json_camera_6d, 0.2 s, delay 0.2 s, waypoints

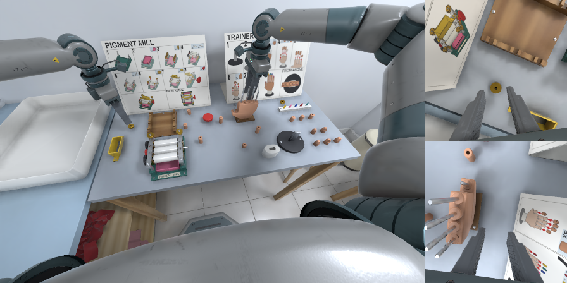R 168 -221 659, -1 57 82, -18 -81 56, 40. L -371 -100 603, 0 57 82, 65 62 -43, 40. Camera 499, 0 -57 -82
{"right": {"position": [0.168, -0.221, 0.659], "rotation": [-0.983, 0.145, -0.109, -0.182, -0.808, 0.560], "gripper": 0.040}, "left": {"position": [-0.371, -0.100, 0.603], "rotation": [0.757, -0.536, 0.374, 0.653, 0.621, -0.434], "gripper": 0.040}}

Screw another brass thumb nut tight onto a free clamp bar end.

{"right": {"position": [0.291, -0.235, 0.680], "rotation": [-0.623, 0.641, -0.448, -0.782, -0.514, 0.352], "gripper": 0.040}, "left": {"position": [-0.371, -0.100, 0.603], "rotation": [0.758, -0.535, 0.373, 0.652, 0.622, -0.434], "gripper": 0.040}}
